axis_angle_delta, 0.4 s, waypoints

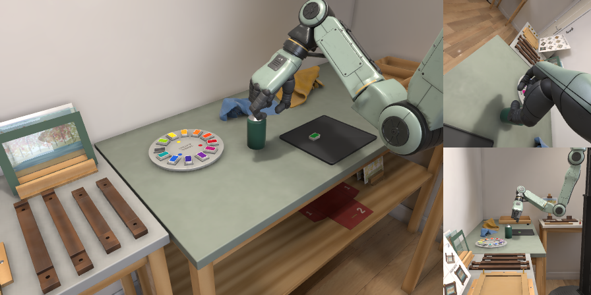R 516 -71 131, 17 -8 -98, 29 96 -3, 17, tips 22 31 129, 23 82 131, 8 52 89, -13 49 79. Base. Camera 84 601 530, 57 -63 -53, -76 -65 -5

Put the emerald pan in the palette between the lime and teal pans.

position: -5.8 -13.9 -6.8; rotation: -0.40 -0.91 -0.11 8.3; gripper: 1.7; thumb: 0.0 -0.1 0.0; index: -0.1 0.0 0.0; middle: 0.0 0.0 0.0; ring: 0.0 0.0 0.0
base: 0.0 0.0 0.0
